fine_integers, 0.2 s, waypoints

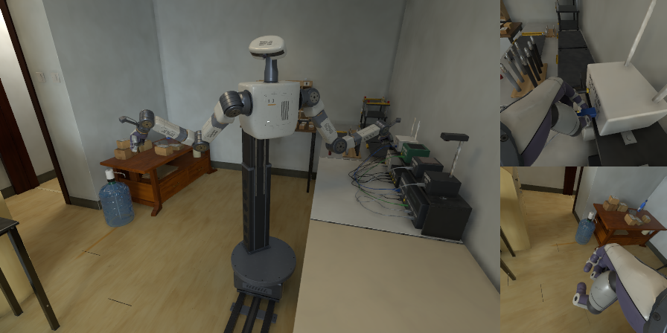R -192 -694 285, 5 -33 -94, -99 -13 0, 11, tips 17 28 106, 17 66 108, 7 43 74, -10 40 66, -21 39 59. L 167 883 198, 35 50 -79, 81 -58 -1, 2, tips 14 -36 123, 15 -61 126, 6 -45 63, -10 -43 56, -22 -42 51. Base. Camera 1206 -669 719, -83 39 -39, 43 90 -1
-19153,-69419,28469,21796,-19107,3737,1129,1729,2811,10615,1734,6562,10809,660,4318,7387,-1027,4042,6607,-2123,3928,5922,16737,88326,19763,-24182,-12391,-8202,190,1361,-3571,12320,1544,-6056,12567,640,-4466,6252,-1028,-4316,5568,-2215,-4185,5056,0,0,0

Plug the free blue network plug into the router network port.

-19019,-69222,28635,21746,-19106,3715,1161,1737,2773,10624,1763,6609,10830,659,4324,7402,-1032,4053,6557,-2086,3927,5911,16658,88370,19562,-24794,-11592,-8452,0,2377,-6512,10974,2244,-2701,10916,634,-4470,6248,-1063,-4266,5545,-2147,-4186,5135,-1,2,2
